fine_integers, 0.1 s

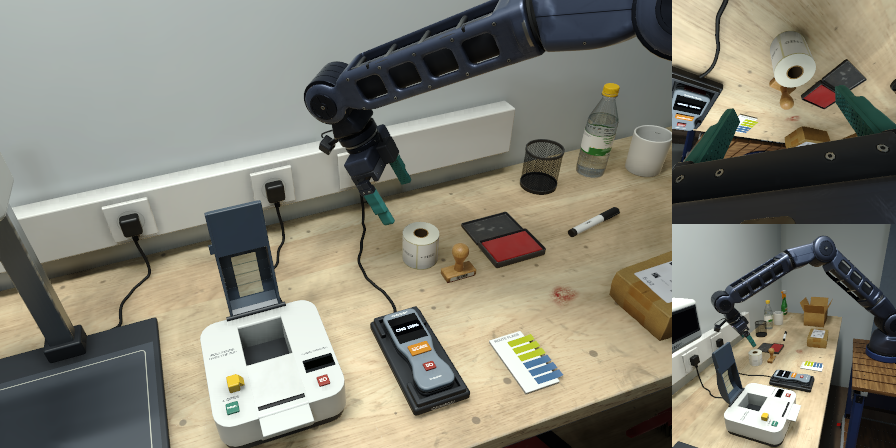R 810 307 160, -24 -39 -89, 79 -61 6, 110. Camera 44 634 756, 76 -21 -62, -31 -95 -6
80959,30660,15953,25484,12207,-5718,11000

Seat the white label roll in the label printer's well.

81253,27485,11153,23901,13560,-7279,11000
